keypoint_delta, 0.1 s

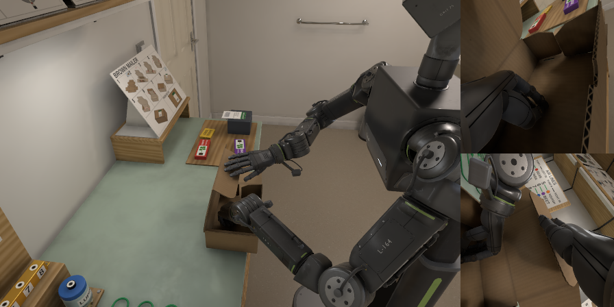R 35 593 742, -67 74 8, -63 -51 -58, 26, tips 47 87 63, 24 121 80, 3 130 84, -15 123 81, -34 103 71. L 9 736 684, 5 99 14, 60 8 -80, 0, tips 12 -38 99, 21 -40 105, 3 -38 102, -10 -41 101, -23 -44 92. Base. Camera 1599, 0 56 83, 100 1 0

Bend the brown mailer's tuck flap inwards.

R498503499494494494513511512i500497503m504494506r500499500 L500509499503499499503499499t497502501i501497501m498495504r500498501l500499500 B500500500
